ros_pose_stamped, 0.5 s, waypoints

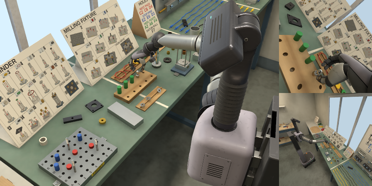R 494 -524 909, 0 0 -100, 100 -1 0, 25, tips 12 21 104, 20 59 105, 5 59 105, -8 34 55. Base. Camera 54 645 1819, 26 -72 -65, -94 -34 -1
pose: {position: {x: 0.4943, y: -0.5236, z: 0.9094}, orientation: {x: 0.709, y: 0.705, z: 0.001, w: 0.001}}
gripper: {position: 0.0254}
thumb: {thumb_x: 0.0120, thumb_y: 0.0206, thumb_z: 0.1042}
index: {index_x: 0.0202, index_y: 0.0585, index_z: 0.1050}
middle: {middle_x: 0.0049, middle_y: 0.0587, middle_z: 0.1052}
ring: {ring_x: -0.0082, ring_y: 0.0341, ring_z: 0.0551}
base: {forward: 0.0000, left: 0.0000, turn_left: 0.000}

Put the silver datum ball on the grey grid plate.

pose: {position: {x: 0.4946, y: -0.5239, z: 0.8735}, orientation: {x: 0.709, y: 0.705, z: 0.001, w: 0.001}}
gripper: {position: 0.0250}
thumb: {thumb_x: 0.0121, thumb_y: 0.0213, thumb_z: 0.1042}
index: {index_x: 0.0202, index_y: 0.0586, index_z: 0.1049}
middle: {middle_x: 0.0048, middle_y: 0.0587, middle_z: 0.1052}
ring: {ring_x: -0.0082, ring_y: 0.0341, ring_z: 0.0549}
